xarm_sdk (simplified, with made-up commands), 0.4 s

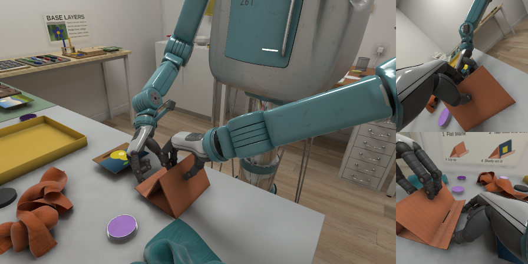R 418 -68 14, -7 64 -76, 99 10 0, 40, tips 15 9 124, 15 85 125, 6 44 74. L 409 17 75, 6 -32 -94, -20 92 -33, 25, tips 15 -26 124, 21 -65 125, 4 -66 125. Base. Camera 715 365 420, -64 -61 -47, -70 71 2
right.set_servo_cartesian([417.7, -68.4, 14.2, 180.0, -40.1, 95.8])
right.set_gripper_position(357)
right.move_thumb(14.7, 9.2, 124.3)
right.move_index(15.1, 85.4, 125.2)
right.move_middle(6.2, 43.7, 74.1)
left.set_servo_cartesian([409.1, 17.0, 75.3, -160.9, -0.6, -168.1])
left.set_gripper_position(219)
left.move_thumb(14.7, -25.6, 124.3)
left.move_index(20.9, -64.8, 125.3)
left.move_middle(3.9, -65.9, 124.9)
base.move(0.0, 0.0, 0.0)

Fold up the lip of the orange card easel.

right.set_servo_cartesian([418.7, -68.4, 14.7, 180.0, -40.0, 95.7])
right.set_gripper_position(358)
right.move_thumb(15.6, 8.4, 124.4)
right.move_index(15.2, 85.1, 125.2)
right.move_middle(6.3, 43.7, 73.4)
left.set_servo_cartesian([408.9, 8.7, 58.7, -166.7, -0.1, -168.0])
left.set_gripper_position(94)
left.move_thumb(14.7, -31.1, 123.3)
left.move_index(20.9, -60.0, 124.4)
left.move_middle(4.7, -63.0, 125.0)
base.move(0.0, -0.1, 0.0)
